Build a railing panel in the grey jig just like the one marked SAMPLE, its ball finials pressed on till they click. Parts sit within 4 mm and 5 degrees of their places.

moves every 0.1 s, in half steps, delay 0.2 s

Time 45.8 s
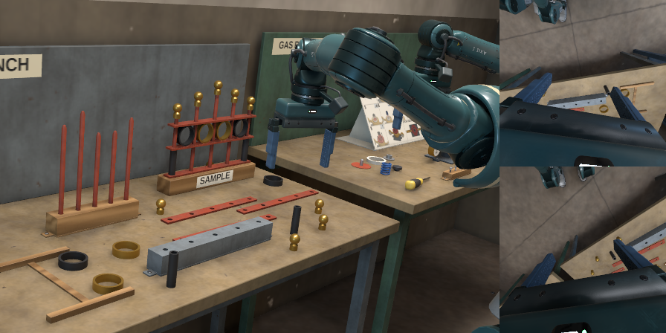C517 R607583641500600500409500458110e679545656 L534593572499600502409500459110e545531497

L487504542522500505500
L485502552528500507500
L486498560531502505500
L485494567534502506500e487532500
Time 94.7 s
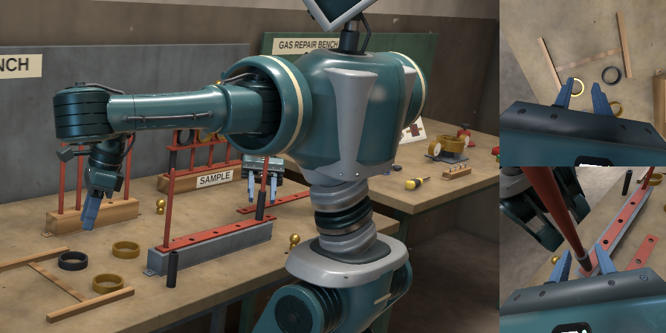C517 R524647663503557418400500496044e592588705 L431638577480598495469499595034e442565508

hold
R500486522 L511506508505516502514
R497470546500502500500 L522510518512532506500
R496462566504510498500 L529512528515544508500
R499466576508520494500 L528510535518550509500
R503476590513532489500 L525506539520554508500
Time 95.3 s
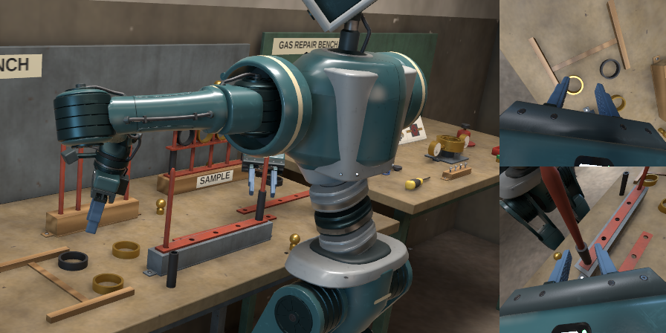C517 R524642671501558418400501499044e593585706 L434640581476597506489491599048e444565506

R506486595515540486500 L523504540520554508500
R510494595516544483500 L523502542520554510500
R511498592518546482500 L519498544520554510500
R512502590519546484500 L514496544518552509500
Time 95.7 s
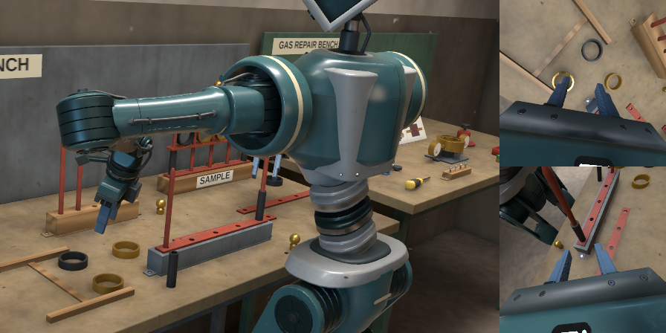C517 R526638691486567427404509527044e601579706 L440641590476593529529478593048e446566503

R513504587519546484500 L512494543518552509500
R514506589519546484500 L510492544520554508500
R515506591519546484500e520478499 L509490542520554508500
R515504592519546484500 L506488541520552508500e494492505
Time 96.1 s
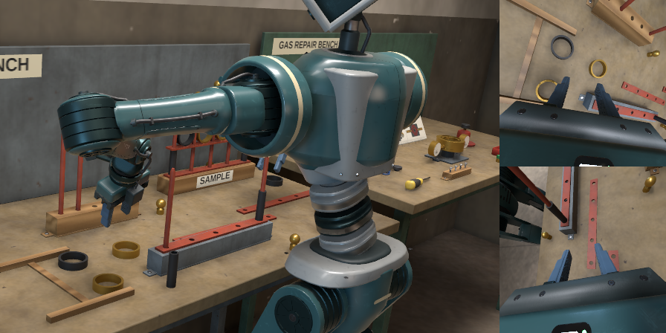C517 R529639710473578444421514559044e607575705 L443640599486586549564470571048e447566502

R516502594517544485500 L506486539520552508500
R515502586514538487500 L504486536519552511500
R511500570513530489500 L505490529518552509500
R506500541508516494500 L505490520518552509500
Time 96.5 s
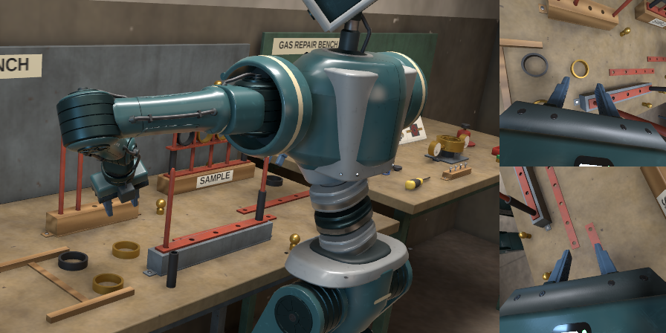C517 R533639730467587464445514582044e609572706 L444637607502577564587468537048e445565504

R502500514 L507492514518550509500
L510494506518550509500
L514498498520552508500
R500500500 L522506485520554508500
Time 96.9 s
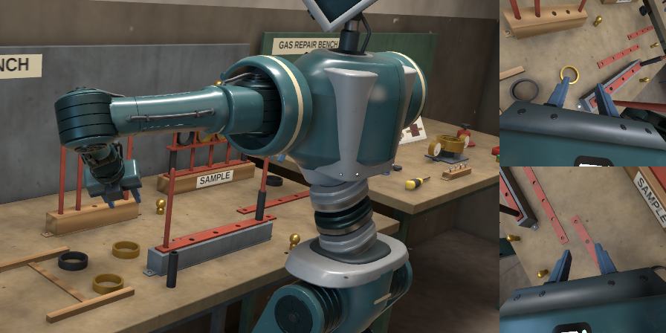C517 R534639735467589469452512587044e608572706 L445635611519570568596471504048e444565505

L530514475520554510500
L538520464520554510500
L546528452520554510500
L554536441518554509500
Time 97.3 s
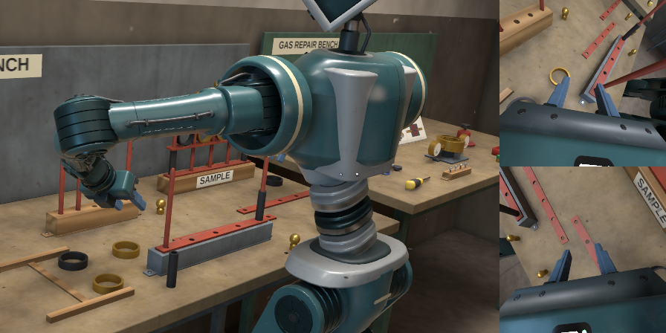C517 R534639735467589469451512587044e608572706 L451638605543562565589481459048e444569505

L561544433518554509500
L563546432518550509500
L559546434517546507500
L543534451512532506500
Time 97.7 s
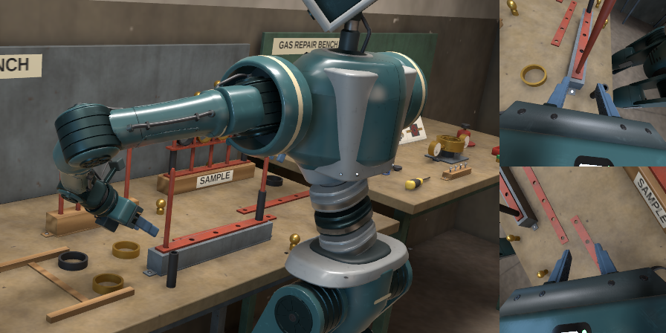C517 R534639735467589469451512587044e608572706 L463647592562558553568495426048e446572504

L522518476506516504500
L509506491501506502500
hold
hold
